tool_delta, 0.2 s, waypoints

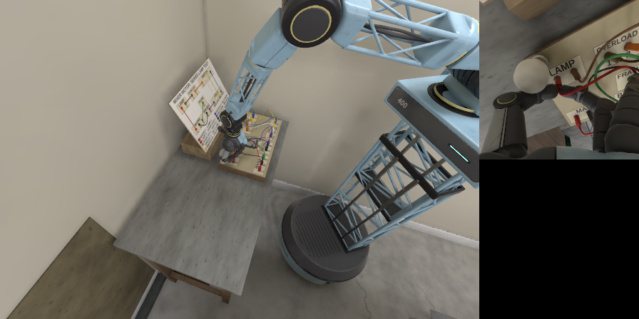R 23 849 672, 5 100 4, 73 -6 68, 1, tips 0 -14 157, 30 124 157, 0 11 160, -30 123 159. Base. Camera 1732, 5 79 61, 100 -6 0

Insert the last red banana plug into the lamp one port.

R500500511500500500499t500512494i500493506m500480488r500494506 B500500500
